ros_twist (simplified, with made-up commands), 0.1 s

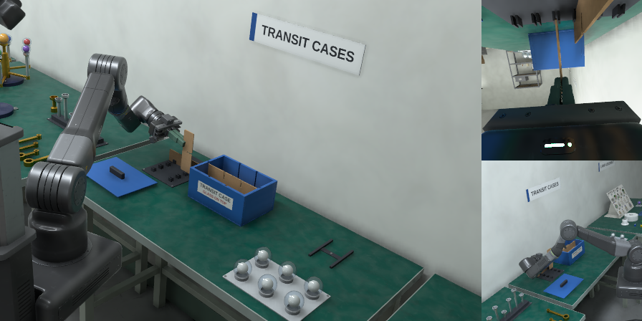R 654 -43 923, -31 -92 -23, 95 -31 0, 2. Base. Camera -908 -827 1729, 84 31 -44, 39 -91 11

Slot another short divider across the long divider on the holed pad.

twist: {linear: {x: -0.010, y: -0.014, z: 0.122}, angular: {x: 0.53, y: -0.32, z: -0.17}}
gripper: {position: 0.000}
cmd_vel: {linear: {x: 0.000, y: 0.000}, angular: {z: 0.00}}
